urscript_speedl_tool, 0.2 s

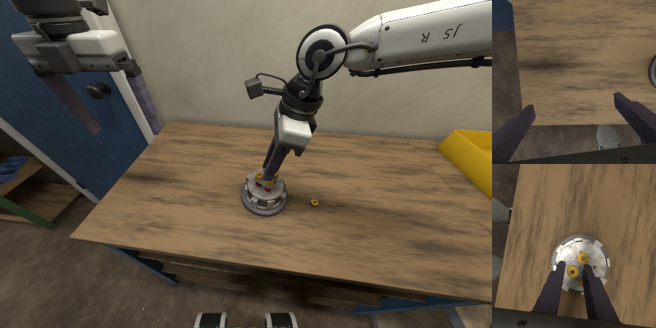R 56 309 278, -20 98 2, 10 0 99, 28. L -270 204 312, 0 100 0, 100 0 0, 128. Base. Head 0 46. Camera 456, 0 72 70, 100 0 0

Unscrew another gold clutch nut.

speedl(in_tool([-0.006, 0.000, 0.034, 0.00, 0.00, 0.00]), a=5) # right
rq_move(198) # right
speedl(in_tool([0.000, 0.000, 0.000, 0.00, 0.00, 0.00]), a=5) # left
rq_move(0) # left
set_base([0.000, 0.000, 0.00])
set_head([0.00, 0.00])
